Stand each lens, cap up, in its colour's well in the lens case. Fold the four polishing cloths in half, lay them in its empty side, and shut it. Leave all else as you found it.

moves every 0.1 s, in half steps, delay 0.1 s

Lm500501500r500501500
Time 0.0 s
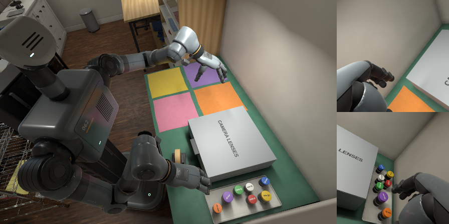C553 R496652286500600500599500486096t517487622i529606624m506607625r482607621e422675277 L529638392500600500401500514096t517513622i529394623m506393625r482393621e450641447

L488510484499502494500t500499500i500501500r500503500
L470524458498504485500t500491503i500505502m500503501r501506500
L458534441497506479500t500498501i500502501m500503500r500502500
L455534436495506477500t500495501i500505501m500505500r500504500
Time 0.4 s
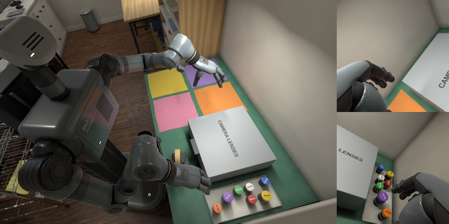C553 R496652286499600500599501486096t517487622i529606624m506607625r482607621e422675277 L525641386508600498402508516096t517509623i529397624m506395625r482397621e447644447

L460530445496506481500t500496500i499506500r500505500
L470524458496506486500i500504500m500504500e470544478
L477522465497504488500i500501499m500505500e467594422
L478520467498504489500t500497501i500498500m500501500r500503500e454628362
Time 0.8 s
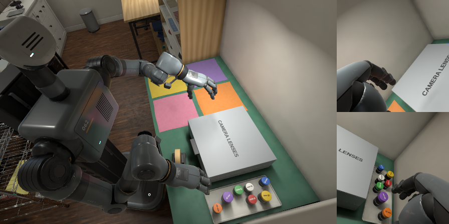C553 R496652286500600500599500486096t517487622i529606624m506607625r482607621e422675277 L517647375521598495404522520086t517504624i528403625m506400625r483402621e439652445

L474522464498504489500t500499500i500499500m500501500r500501500e434622325
L471526459497504488500t500497500i500504500m500505500r500504500e411592318
L470528458499504487500t500497500m500505500r500504500e396554331
L467530452498504485500t500496500m500505500r500505500e384522369
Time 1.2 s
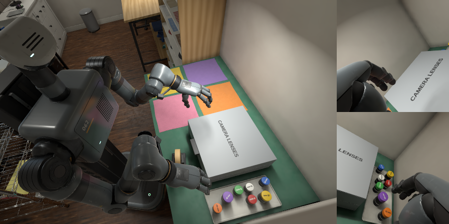C553 R496652286499600500599501486096t517487622i529606624m506607625r482607621e422675277 L513651368529595492407530522083t517502624i528403625m506402625r483404621e424677411

L465534446498504480500t500496500i500503500m500505500r500505500e384502444
L469536441495504477500t500496500i500504500m500505500r500505500e407494524
L472540438494504478500t500496500i500505500m500505500r500505500e433488566
L476544437494506478500t499496500i499509500m500505500r500505500e455486569
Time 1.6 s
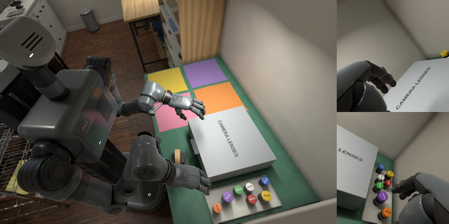C553 R496652286500600500599500486096t517487622i529606624m506607625r482607621e422675277 L505659354544589488414546523071t517497624i528409625m506410625r484411621e401679397

L480546435494506478500t499496500i500505500m500505500r500505500e463486548
L483544438492506479500t500491500i500504500m500505500r500505500e461488521
L486542445492506479500t500497500i500504500m500505500r500505500e470488516
L488540461493504485500t500497500m500505500e482492513
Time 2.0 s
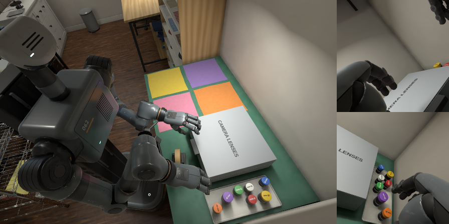C553 R496652286500600500599500486096t517487622i529606624m506607625r482607621e422675277 L501667340558580482424561523058t517490624i527415625m506416625r484417621e391676407

L492536475t500497500i500504500e488496500
L499532487t500495500m500501500e490498495
L502530496t500501500i500501500m500501500e491498496
L503530501t500499500i500501500e498498508
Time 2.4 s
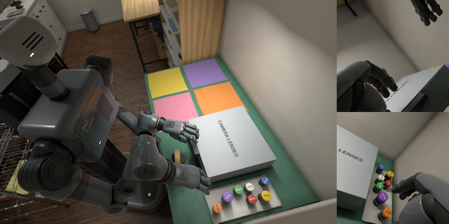C553 R496652286500600500599500486096t517487622i529606624m506607625r482607621e422675277 L500675335561576480427564523051t517486624i527419625m506420625r484420621e388675407

L501530502e503500512
L501520502e501500506
hold
hold
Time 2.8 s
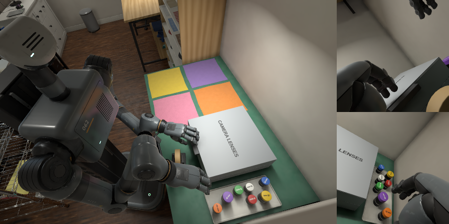C553 R496652286500600500599500486096t517487622i529606624m506607625r482607621e422675277 L501680335561577480427564523050t517487624i527420625m506420625r484420621e388675409

L508500498i500501500r500501500
L519500496
L524500497t500496500i500503500m500502500
L521500497t500498500i500502500r500502500
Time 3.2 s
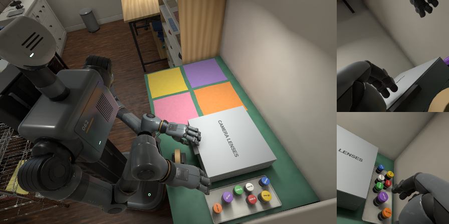C553 R496652286500600500599500486096t517487622i529606624m506607625r482607621e422675277 L503680335561577480427564523050t517486624i527421625m506420625r484420621e390676408

L521500497t500496499i500503499e527506502
L520496498t500498500i500503500m500502500r500502500e531506509
L512486500t500495499r501507500e526504508
L505476501501500502500t500487498i500506499m500503499e519502505
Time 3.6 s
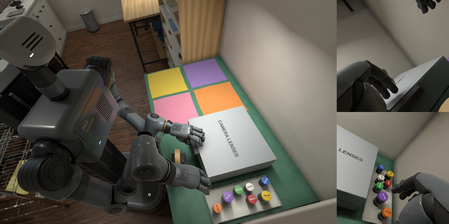C553 R496652286500600500599500486096t517487622i529606624m506607625r482607621e422675277 L507680334561577480427564523046t517486624i526424625m506423625r485422621e395677408

L503468501502500503500t501478496i499510498m500505499
L505464501503498505500t501478496i499510498m500505499
L508458502503498505500t501486497i500505499m500503499
L511454503501498506500t500494500m500503500r500504500
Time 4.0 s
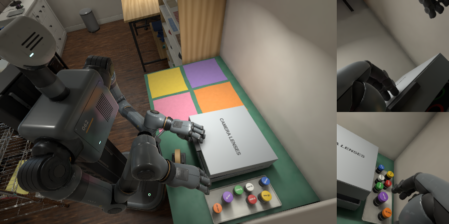C553 R496652286500600500599500486096t517487622i529606624m506607625r482607621e422675277 L508673335559579482425562523029t517474622i526429624m506428624r485428621e400678408

L514450501502498508500t500498500m500501500
L517444501503498510500t500496500i500506499m500501500e565504491
L523438503503498510500t501491498i500506499m500501500e584500496
L526432505503496510500t501488497m500502499e597494498
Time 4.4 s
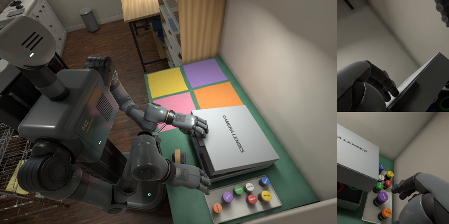C553 R496652286500600500599500486096t517487622i529606624m506607625r482607621e422675277 L511662335555582484421557523027t517474623i525432623m506429624r486432621e410679406

L530432507503496510500t501486496i500506499m500503499e592492486
L532434506503498510500t502485496i499508498e585488474
L532438506502498511500i499510498m500502500e590480483
L537436508502496511500t502485496i499514497m500505500r500503500e594472485
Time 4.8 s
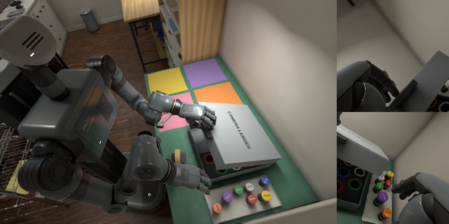C553 R496652286500600500599500486096t517487622i529606624m506607625r482607621e422675277 L518648337549586487417551522020t517468621i525432624m506432623r486432621e429677404

L540438508503496510500i499515497m500505500r500504500e586468476
L539444507502498508500t501488497r500504500e577466481
L524462504t501491498i499510498r500504500e550476493
L505484501501500502500t500495499i500506499m500499501e520490498
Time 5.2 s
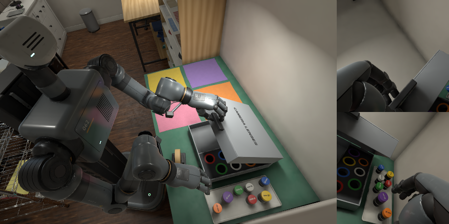C553 R497652286499600500599501486096t517487622i529606624m506607625r482607621e422675277 L527637339544589489413545521016t517468622i525435624m506437623r486436621e448671400

Lt500498499i500504499m500498501
Lt500501500i500502499m500497501
L500496500m500498500
L519482505502498503500t500499500i500499500m500501500
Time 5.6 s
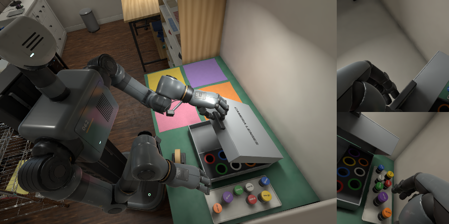C553 R496652286500600500599500486096t517487622i529606624m506607625r482607621e422675277 L527636339544589489413545521018t517470623i525436624m506435624r486438621e450669400

L538466510502498508500i500498501r500499500
L554454512502498511500
L565450515502496511500t499501501i500498501m500498501r500497500
L569452517502496511500t499502501i500501500m500499501r500497500
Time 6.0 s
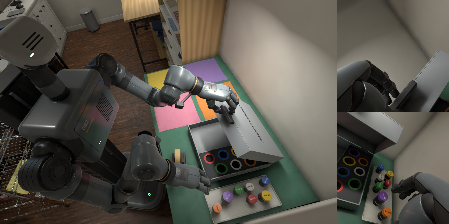C553 R496652286500600500599500486096t517487622i529606624m506607625r482607621e422675277 L537628341538592491410539521019t517470623i525434625m506436624r486438621e459664396

L571456518502496511500t500501500i500501500m500499501r500499500
L574460518503496510500r500499500
L578464516502496508500
L580470517501496509500
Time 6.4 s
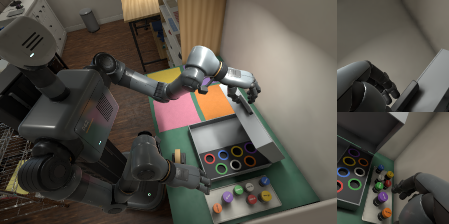C553 R496652286500600500599500486096t517487622i529606624m506607625r482607621e422675277 L553619345530595494407531519021t517473624i525435625m506435625r486435621e472651391

L580476517501496509500t500498500
L578480516501496509500
L573486517502496508500t499498500
L568492515501498506500
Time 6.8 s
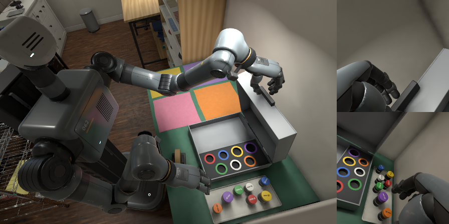C553 R496652286500600500599500486096t517487622i529606624m506607625r482607621e422675277 L568614348523597496404523517021t517472624i525435625m506435625r486435621e481637389

L562496514500498504500
L557498513500496504500
L551502511500496504500t500501500
L544504511502498503500
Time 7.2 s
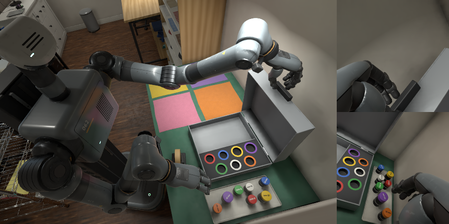C553 R496652286500600500599500486096t517487622i529606624m506607625r482607621e422675277 L582613351517599497403517515019t516471624i525435625m506435625r486435621e486624387

L538504510502498503500
L530504507
L525504506500500500500
L514502503
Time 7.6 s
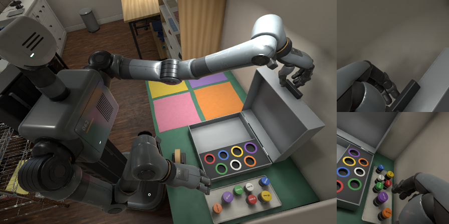C553 R496652286500600500599500486096t517487622i529606624m506607625r482607621e422675277 L590614352513599498402514514020t516472624i525435625m506435625r486435621e487614384

hold
hold
L513504502501498502500t501502500i500498500m500498500r500497500
L524504504i500497500m500497500
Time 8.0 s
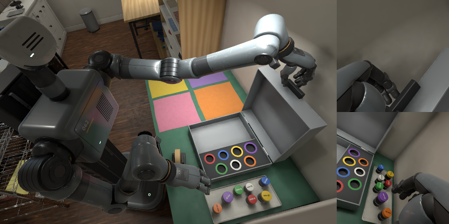C553 R496652286500600500599500486096t517487622i529606624m506607625r482607621e422675277 L592614353513599498402513514021t516472624i525435625m506435625r486435621e488612384

L518498503t500502500
L505490501501500497500t500502500i500498500m500498500r500498500
L498488501500500496500
L497486502499502494500
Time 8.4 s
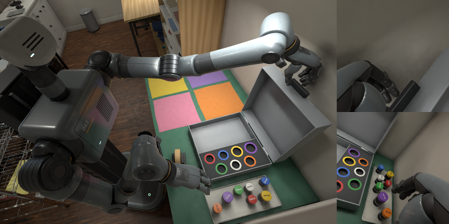C553 R496652286500600500599500486096t517487622i529606624m506607625r482607621e422675277 L595613354513599498402513513026t517474624i526431625m506432625r486432621e488607382

L497484502499502494500
L496478500499500494500t500501500
L495474499499500494500
L490476499499500494500t500502500i500499500m500499500r500499500
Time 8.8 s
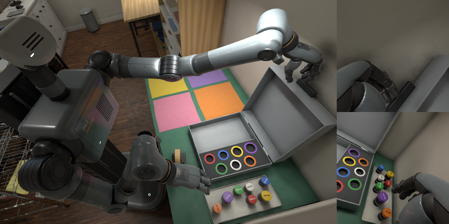C553 R496652286500600500599500486096t517487622i529606624m506607625r482607621e422675277 L595609354518598497403518514027t517475624i526431625m506431625r485431621e488609383

L472482500499502494500
L453486503500504496500t500502500i500498500m500498500r500498500
L444490508500504496500m500498500
L444494512500504496500t500502500m500498500r500498500
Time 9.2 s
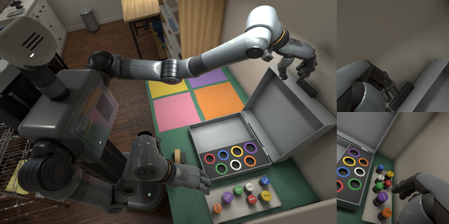C553 R496652286500600500599501486096t517487622i529606624m506607625r482607621e422675277 L587605354523597496404523516031t517477623i526430625m506430625r485430621e487616386

L440502517502506499500i500499500
L436506522501510502500i500499500m500499500r500498500e486546532
L435510528500510504500m500499500r500499500
L434514533500510504500t500501500i500499500m500499500r500499500
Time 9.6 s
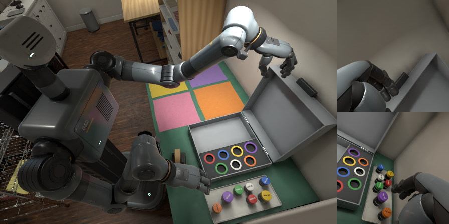C553 R496652286500600500599500486096t517487622i529606624m506607625r482607621e422675277 L574605358524597495405525521033t517478623i526428625m506428625r485428621e485628392

L435516535502510503500i500499500m500499500
L433518536502510503500t500502500i500498500m500498500r500499500
L432518534500510504500r500499500
L432518534500510504500t500502500r500498500
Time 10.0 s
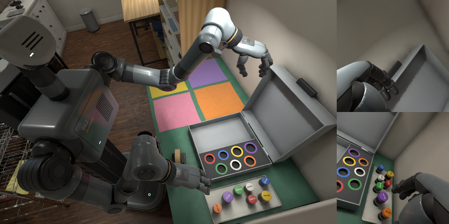C553 R496652286500600500599501486096t517487622i529606624m506607625r482607621e422675277 L559609366523597494407523528036t517479623i526427625m506427625r485427621e480638398

L432518534500512504500
L432518534500512504500i500499500m500499500
L432522534502510503500t500501500
L434524533501510502500t500502500i500498500m500498500r500499500e467536534
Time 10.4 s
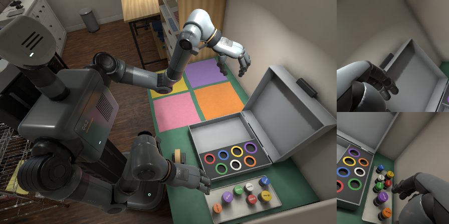C553 R496652286500600500599500486096t517487622i529606624m506607625r482607621e422675277 L546612372521598492409522534038t516481623i526426625m506426625r485425621e474647403

L434528533501512502500e461532556
L435532532500512504500i500498500m500498500r500498500e452528568
L437538531500512504500e445524571
L436540529502512503500t500502500r500498500e437524573
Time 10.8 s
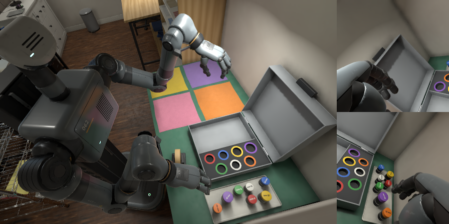C553 R496652286500600500599500486096t517487622i529606624m506607625r482607621e422675277 L530620380519598491412521542042t516482623i526424625m506423625r485424621e465655414

L435540528502512503500i500499500m500499500e430522573
L439538527499512503500t500502500i500498500m500498500r500498500e424516567
L452530522499508503500e437510550
L466522513499506503500m500499500e457508526
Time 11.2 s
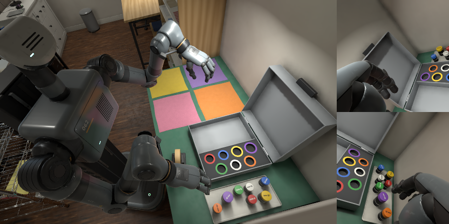C553 R496652286500600500599500486096t517487622i529606624m506607625r482607621e422675277 L516628387517598490415520550046t516484623i526422625m506422625r485422621e449660429

L476518510501506502500e472516500
L482514513e498538438
L481516511499504503500t500501500i500499500m500499500r500499500e523554364
L485514502500504504500e523536383
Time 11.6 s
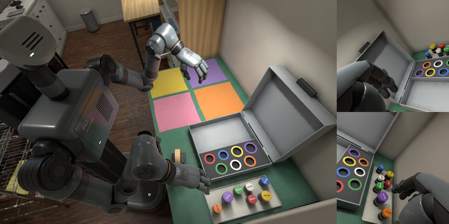C553 R496652287500600500599500486096t517487622i529606624m506607625r482607621e422675277 L511632390517598490417519552047t516485623i526422625m506421625r485421621e443665427

L493508497e512510451
hold
hold
hold
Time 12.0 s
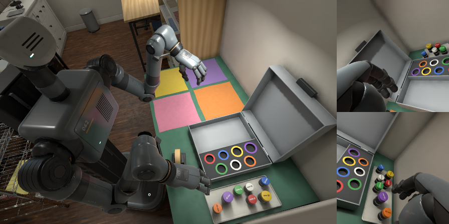C553 R496652286500600500599500486096t517487622i529606624m506607625r482607621e422675277 L509633390515598490418518554048t516485623i526421625m506420625r485421621e446670412

hold
hold
hold
hold
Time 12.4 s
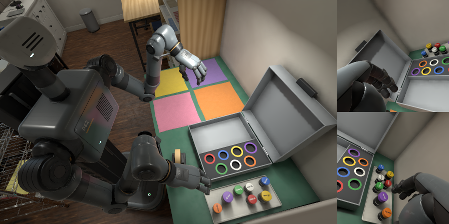C553 R496652286500600500599500486096t517487622i529606624m506607625r482607621e422675277 L510633390515598490417518554048t516485623i526421625m506420625r485421621e446670412

Rr501494501
Rr503467498
Rr505439475
Rr504444454
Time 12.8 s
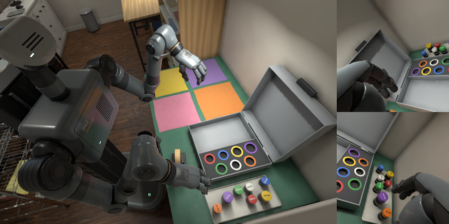C553 R496652286500600500599500486096t517487622i529606624m506607625r484587622e422675277 L510633390515598490417518554048t516485623i526421625m506420625r485421621e446670412

Rr502467450
Rr500491471
hold
Rr500500495
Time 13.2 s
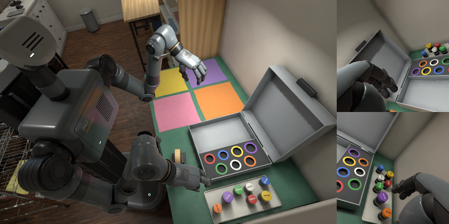C553 R496652286500600500599500486096t517487622i529606624m506607625r487540571e422675277 L510633390515598490417518554048t516485623i526421625m506420625r485421621e446670412

R507506496e498498485
R521520485496500500500t500507502i500497501m500496500e495496456
R532532476494498501500t500502501i500499501m500498500e491494447
R538534475496498500500t500504501i500496501m500495500e492494463
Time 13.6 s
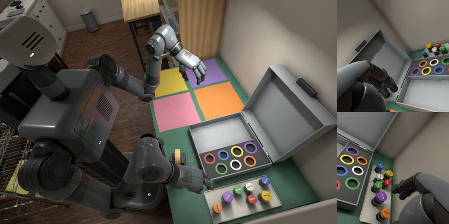C553 R499655284499600498599500486096t517490623i529605624m506605625r487540567e422675273 L509633390515598490417518554048t516485623i526421625m506420625r485421621e446670412

R538534475496498500500t500506501i499493501m500495500
R537534476493498500500t500505501i500496500m500495500
R537534476t500509501i500496499m500495500
R537534476495500499500t500507500i500497498m500495500
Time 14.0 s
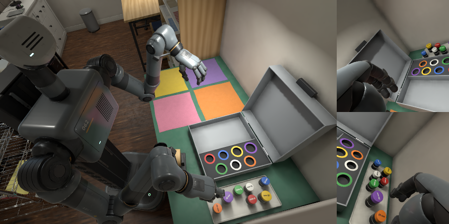C553 R508662279499600493599501488086t517495624i528595627m506600625r487540567e421673267 L510633390515598490418518554048t516485623i526421625m506420625r485421621e445670412

R537534476493498500500t500507500i500495498m500491500
R537532476493498500500i500495499m500495500
R535532477495498499500t500504498m500492500
R530534480495498499500t500502499i500495500
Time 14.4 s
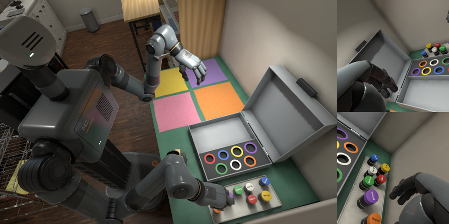C553 R516670273498599489599501489072t517503624i527590625m506592625r487540567e422672264 L510633390515598490417518554048t516485623i526421625m506420625r485421621e445670412

R525534483496500500500t500503500i500495500m500495500
R516532488497500499500t500505500m500495500
R509532495i500495500m500495500
R502534499i500495500m500495500
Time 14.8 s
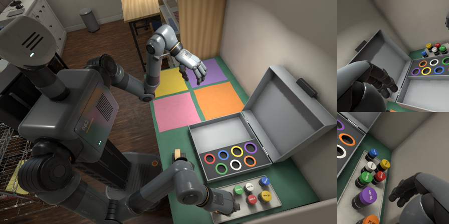C553 R521677269498599486599500490061t517508624i527585625m506586625r487540567e422672263 L510633390515598490417518554048t516485623i526421625m506420625r485421621e445670412

R500534500t500504500i500495500m500495500
R500534500t500504500i500496500m500495500
R500526500t499504500i500497500m500496500
R498512501t499504500
